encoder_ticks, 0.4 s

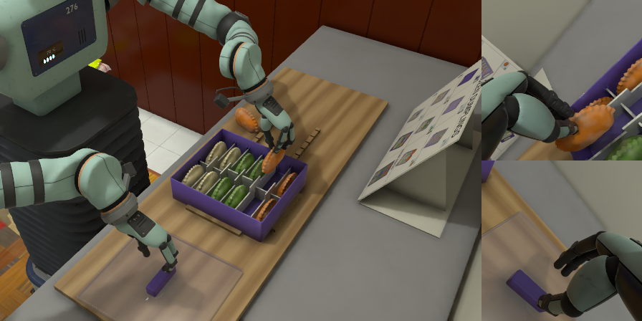R joints 68 70 -73 114 64 -70 90, 524 -235 102, 0 0 -100, 100 3 0, 36, tips 13 15 104, 18 64 105, 4 63 105. L joints 60 35 -42 98 67 -109 90, 575 111 142, -1 1 -100, -100 -2 1, 1, tips 12 -32 105, 18 -45 106, 3 -47 105. Torso joints 245. Base. Camera 928 -603 842, -38 62 -68, 85 53 1
2826,2849,1218,3340,2779,1253,3076,36,13,15,104,18,64,105,4,63,105,2732,2445,1576,3160,2806,810,3076,1,12,-32,105,18,-45,106,3,-47,105,245,0,0,2048

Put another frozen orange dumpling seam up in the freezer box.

2825,2849,1218,3340,2779,1254,3076,36,13,15,104,18,64,105,4,63,105,2728,2441,1573,3152,2787,842,3051,0,13,-37,103,18,-40,105,3,-45,105,245,0,0,2048
